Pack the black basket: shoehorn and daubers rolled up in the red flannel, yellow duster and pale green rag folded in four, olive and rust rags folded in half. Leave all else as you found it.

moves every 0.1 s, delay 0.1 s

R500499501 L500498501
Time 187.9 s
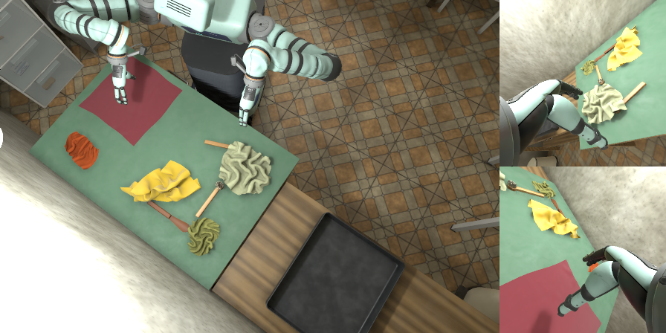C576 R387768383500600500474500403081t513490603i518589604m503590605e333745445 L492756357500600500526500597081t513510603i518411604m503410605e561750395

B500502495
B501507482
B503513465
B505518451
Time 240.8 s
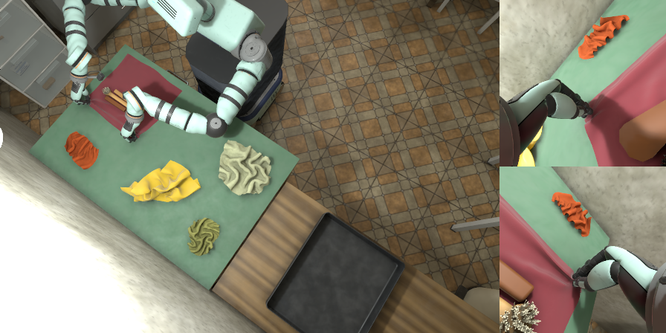C576 R328809392499600499443498418000t511532605i518539604m503541606e332764487 L379809355499600499557501582000t511457603i518464603m503459605e465780355

R504487505495500503500 L505487506496500504500
R505488505495500503500 L506488507495500504500
R505489506495500504500 L506489507495500504500
R505489506495500504500 L506489507495500503500t502506501i501495502m500500501
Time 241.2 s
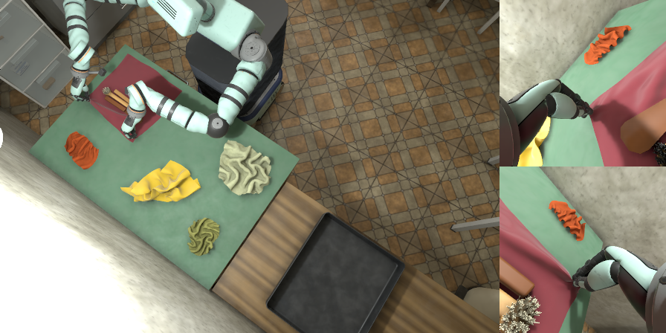C576 R330805394494599491443490418000t511532605i518538604m503541606e333763492 L381804357493599491557511581000t511457603i518464603m503459605e466779354

R505489506495500503500 L506490506495500503500t501506501m500499501
R504493504497500502500 L504493504i501495502
Rt506536479 Lt500504500i501497501
Lm499500500
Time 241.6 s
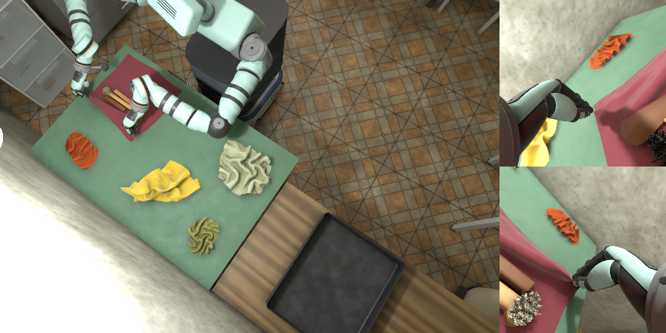C576 R331802396490598486444482419000t511533605i518538604m503541607e333762495 L382801359490599486557517581000t511460603i518461605m503458606e467777354

Lt500503500i502498501
Lt500501500
Li501498501
hold
Lt499501500i501498501
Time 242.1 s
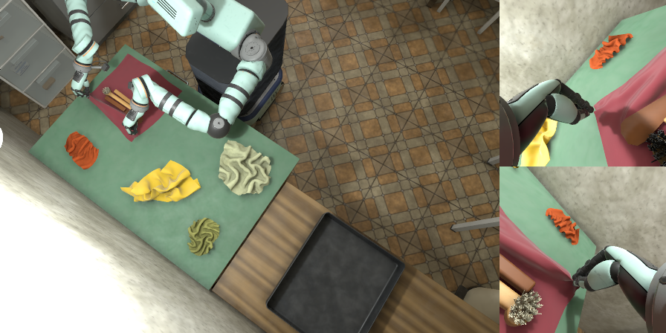C576 R331802396490598486444483419000t511533605i518538604m503541606e333762495 L382801359490599486557517581000t510460602i520460605m502458606e467777354

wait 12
Li500499500
hold
hold
Lt499500500m500501500
hold
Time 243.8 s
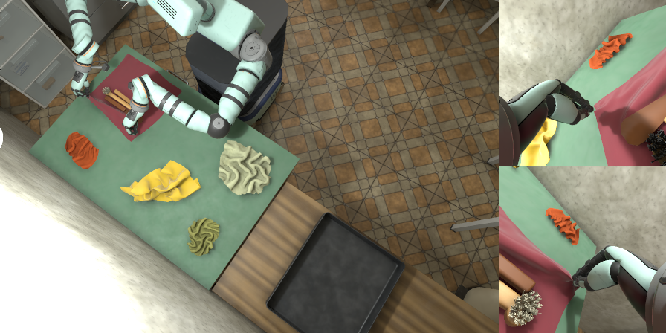C576 R331802396490598486444483419000t511533605i518538604m503541606e333762495 L382801359490599486557517581000t510460602i520460605m502458606e467777354

hold
hold
hold
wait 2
Li500500501
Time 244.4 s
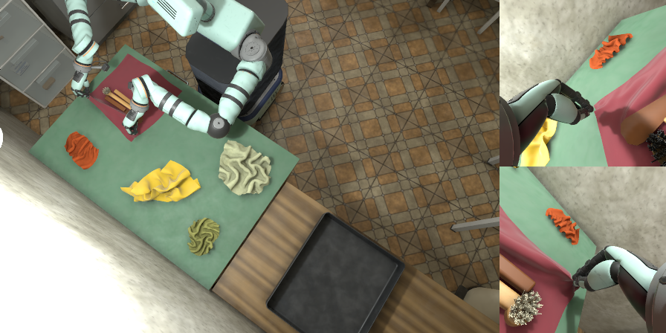C576 R331802396490598486444483419000t511533605i518538604m503541606e333762495 L382801359490599486557517581000t510460602i520460605m502458606e467777354

hold
hold
Lt499501500i500499500m501500500
hold
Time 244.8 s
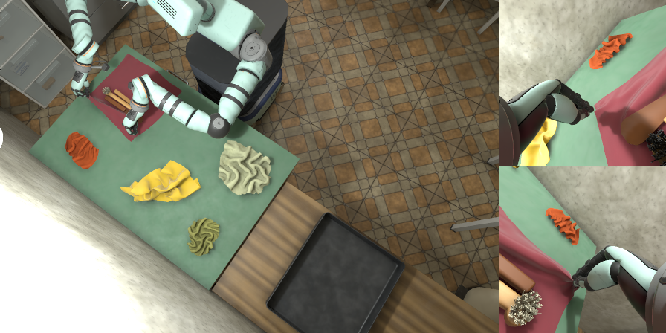C576 R331802396490598486444483419000t511533605i518538604m503541607e333762495 L382801359490599486557517581000t510461602i519461604m503458606e467778354

hold
Li501498501
Lt499500500
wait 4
Lm499500500
hold
hold
Lt499501500
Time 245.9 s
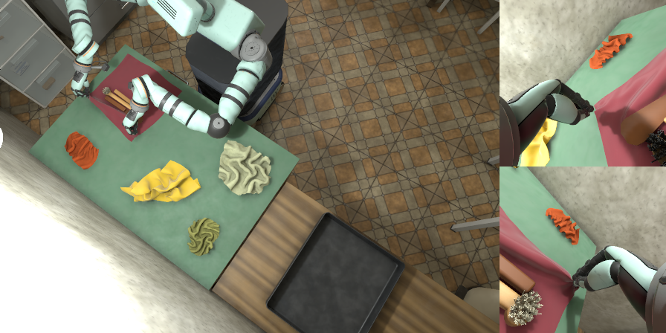C576 R331802396490598486444483419000t511533605i518538604m503541607e333762495 L382801359490599486557517581000t510461602i520459605m502458606e467777354

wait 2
Lm501500500
hold
Lt499500500i500501500
L499499501501500499500t499503501i500498501m500498500
L495501501504500498500t499514502i501489503m498488502
L493502500506500496500t499525501i500478502m499479501
L492502500506499496500t500525501i500480501m500482500
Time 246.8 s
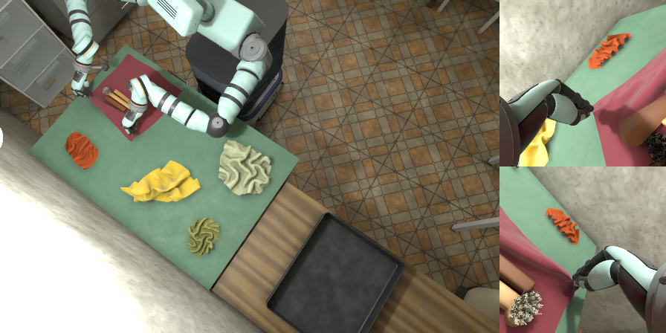C576 R331802396490598486444483419000t511533605i518538604m503541607e333762495 L380802359493599490557512581002t510467603i521454607m501451607e465777355

L493503500506500496500i499484499m501487499
L494503500506500496500t501507500i499491499m502493499
L495504501504500497500t501502500i498495499m501496499
L498506501t501501500
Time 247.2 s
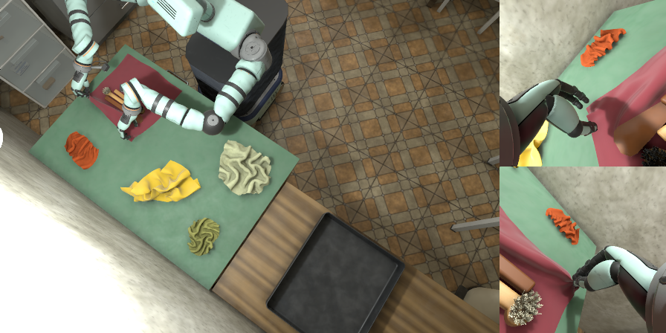C576 R331802396490598486444483419000t511533605i518538604m503541607e333762495 L377804359500600499557501582040t510487604i520435606m503435606e461777357

L500508501t501500500m500500499
L501508500500500501500
L501507500t501500501
L501507501t502500501i499501499m501500500
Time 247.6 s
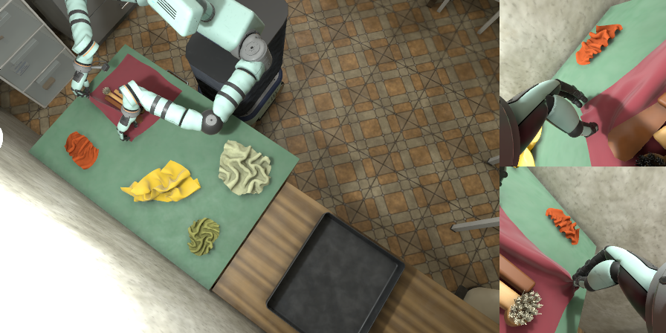C576 R331802396490598486444483419000t511533605i518538604m503541607e333762495 L376809359500600500557500582041t511487604i518434606m503434605e461780357

L502504501
Lt501499500
hold
R501498500 L501500500
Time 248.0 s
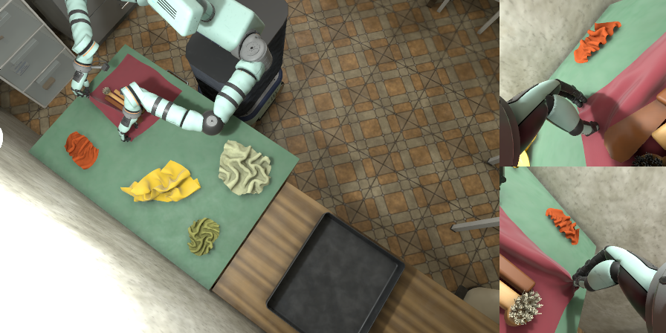C576 R331802396490598486444483419000t511533605i518538604m503541607e333762495 L376810359500600500557500582040t513488604i517435605m504434605e461781357

hold
L502500501t500495500i500505500m500505500
L503500502
L503500503
L503500503t500495500i500504500m500505500
L503500502t500496500i500504500m500505500
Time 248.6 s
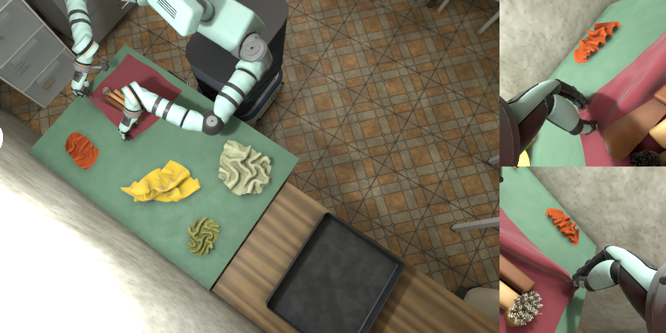C576 R331802396490598486444483419000t511533605i518538604m503541607e333762495 L377810360500600500557500582032t512484604i517439605m504439605e461781357

L503500502t500496500i500504500
L503500503t500496500i500504500m500505500
L503500503t500496500i500504500m500505500
L503500503t500496500i500504500
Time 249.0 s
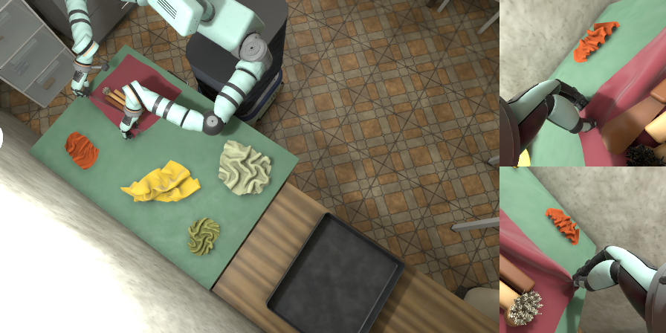C576 R331802396490598486444483419000t511533605i518538604m503541607e333762495 L377810361500600500557500582023t512480604i517444605m504444605e461780357

L504500503t500496500i500504500m500505500
Lt500496500i500504500m500505500
L502500501t500496500i500504500m500505500
Lt500496500i500505500m500505500
